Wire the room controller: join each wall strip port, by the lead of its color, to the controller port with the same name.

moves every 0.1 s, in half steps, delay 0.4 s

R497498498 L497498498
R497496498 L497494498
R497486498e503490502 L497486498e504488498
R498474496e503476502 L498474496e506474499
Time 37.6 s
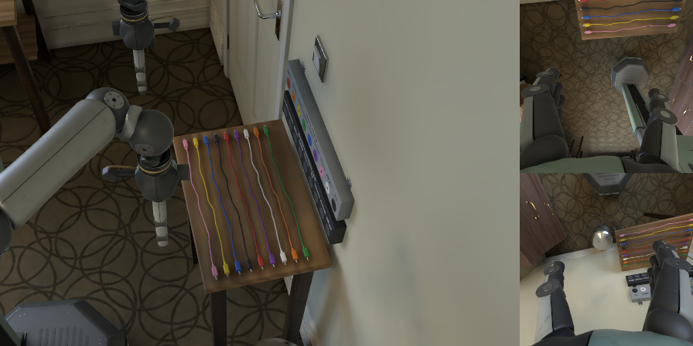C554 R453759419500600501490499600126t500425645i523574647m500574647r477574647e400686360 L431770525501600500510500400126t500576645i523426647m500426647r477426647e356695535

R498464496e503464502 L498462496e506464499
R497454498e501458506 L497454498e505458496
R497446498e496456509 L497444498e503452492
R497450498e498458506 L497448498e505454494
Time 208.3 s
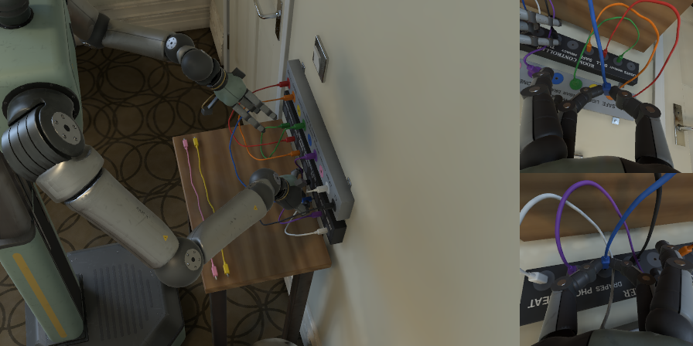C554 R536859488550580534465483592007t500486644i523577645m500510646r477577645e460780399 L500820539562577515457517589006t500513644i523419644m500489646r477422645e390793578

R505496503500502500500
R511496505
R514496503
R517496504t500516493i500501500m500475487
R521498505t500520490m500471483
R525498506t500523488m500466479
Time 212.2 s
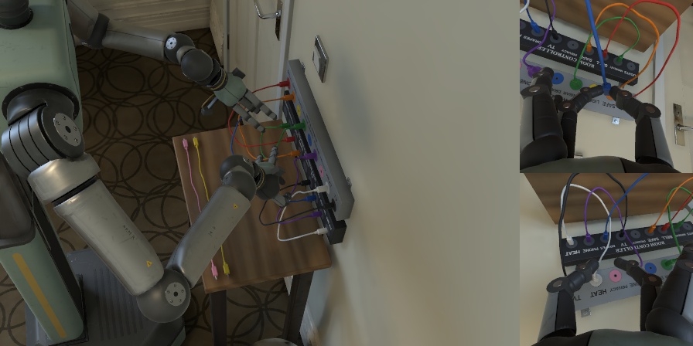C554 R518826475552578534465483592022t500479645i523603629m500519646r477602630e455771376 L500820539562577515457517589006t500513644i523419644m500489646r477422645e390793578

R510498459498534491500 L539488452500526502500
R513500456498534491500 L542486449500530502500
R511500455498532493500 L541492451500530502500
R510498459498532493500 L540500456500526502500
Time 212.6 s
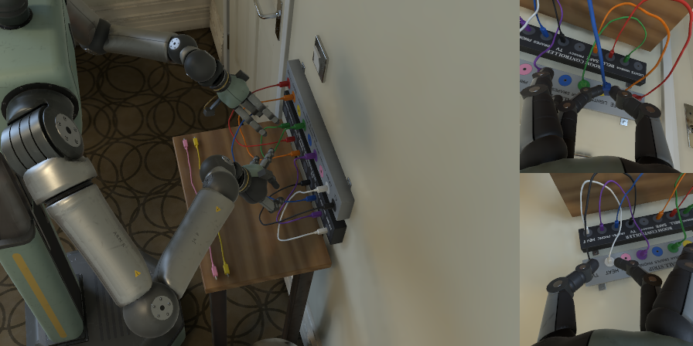C554 R514817465561574526478484596022t500479645i523603629m500519646r477602630e451767368 L503819535562578510464517592006t500513644i523419644m500489646r477422645e392796572

R510500468497528495500 L539512467500518502500
R508500475499520496500 L538524472500510502500
R503500486499514498500 L534532480
R502496492499508498500 L530534487
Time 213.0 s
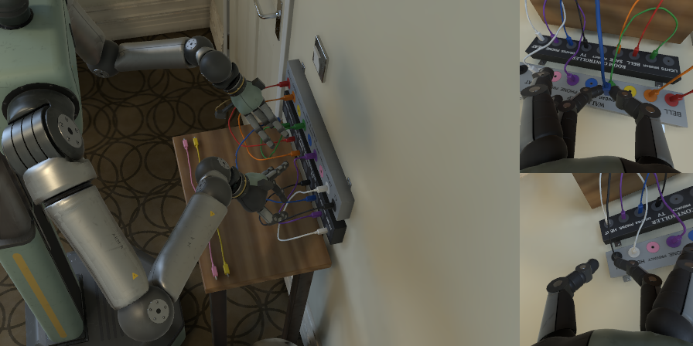C554 R518817455570571509502486599022t500479645i523603629m500519646r477602630e449768367 L512817524561579497484517597006t500513644i523419644m500489646r477422645e400799557

L520528493
L511516497
L502508499
R498498501
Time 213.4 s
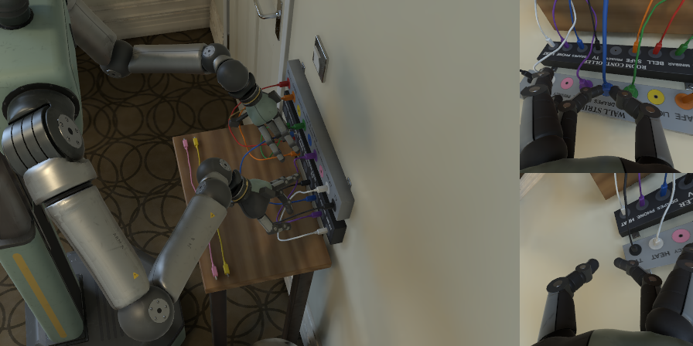C554 R520817448573569496518487598022t500479645i523603629m500519646r477602630e449768368 L521822517559580491493516598006t500513644i523419644m500489646r477422645e409796556

L498498501
hold
L500498502
L509498504
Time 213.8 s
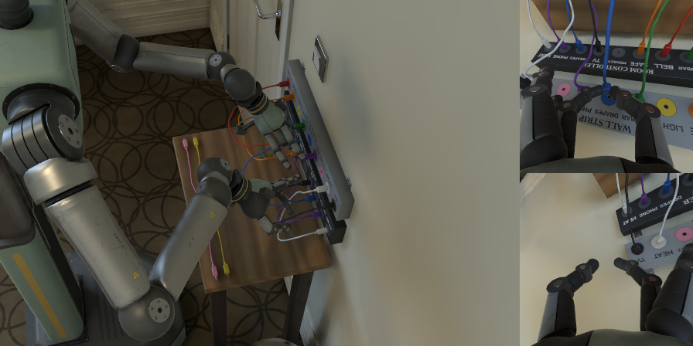C554 R520817448573568495519487597022t500479645i523603629m500519646r477602630e449768368 L525827515560580491493517598006t500513644i523419644m500489646r477422645e411794559

L519498507499498498500
L519500507
L515500506500500500500
L516498504
L515496506
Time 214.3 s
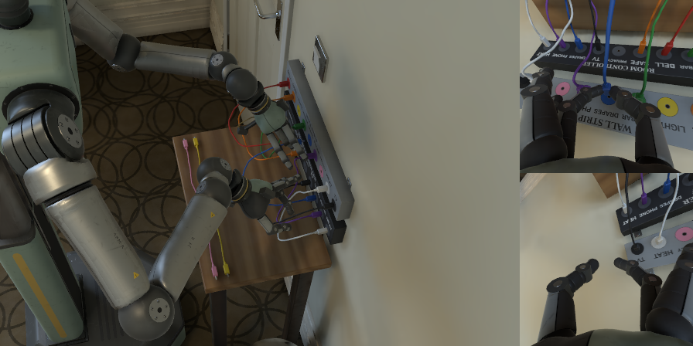C554 R520817448573568495519487597022t500479645i523603629m500519646r477602630e449768368 L526827516560579491492517598006t500513644i523419644m500489646r477422645e412794559

L517498506
L521498507
L523498508
L523498508
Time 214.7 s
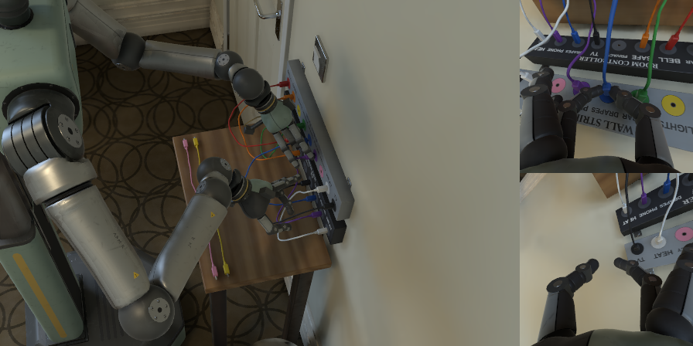C554 R520817448573568495519487597022t500479645i523603629m500519646r477602630e449768368 L530827517560579491492517598006t500513644i523419644m500489646r477422645e415793558

hold
hold
hold
L516496504
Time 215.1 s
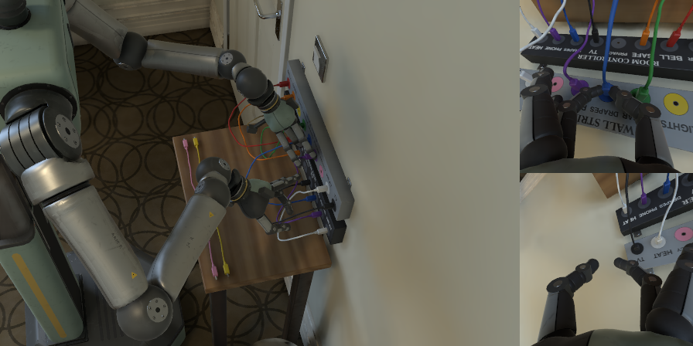C554 R519817448573568495519487597022t500479645i523603629m500519646r477602630e449768368 L532827517560580491493517598005t500512643i523419644m500489646r477422645e417792558

L510496502
L506496501
L502496500
L496496499
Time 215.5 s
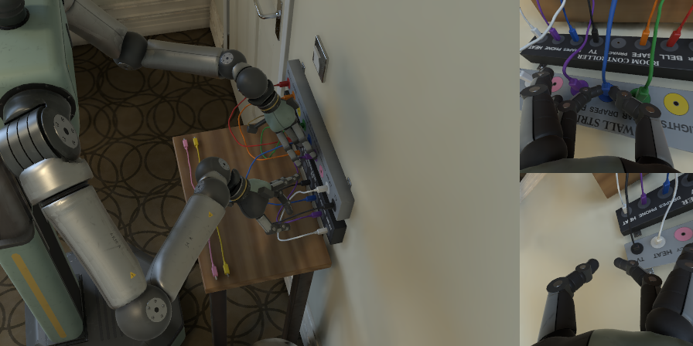C554 R519817448573568495519487597022t500479645i523603629m500519646r477602630e449768368 L532827517559580491493517598005t500512643i523419644m500489646r477422645e418791558

L494498499t500477487i500501500m500537476
L494498499t500491496m500514494
Lt500500499i500499500m500500501
Lt500500499i500499500m500499500
